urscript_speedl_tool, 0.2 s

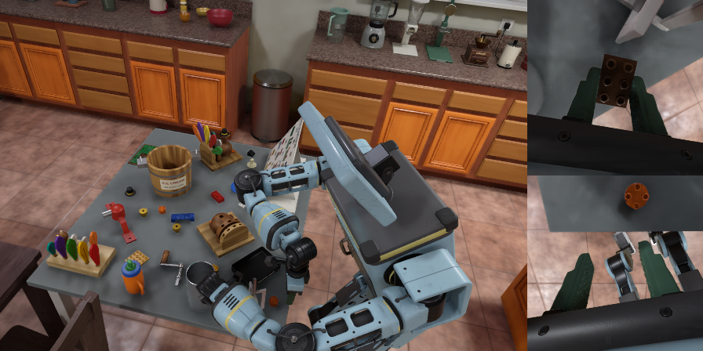R 154 1085 736, -6 100 -1, 0 1 100, 48. L -32 1156 699, 26 95 18, 58 0 -82, 31. Base. Camera 1202, 4 63 78, 100 -7 0

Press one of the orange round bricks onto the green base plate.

speedl(in_tool([0.054, 0.112, 0.069, 0.05, 0.45, -0.30]), a=5) # right
rq_move(145) # right
speedl(in_tool([-0.020, 0.073, -0.199, 0.01, -0.48, 0.00]), a=5) # left
rq_move(254) # left
set_base([0.000, 0.000, 0.00])
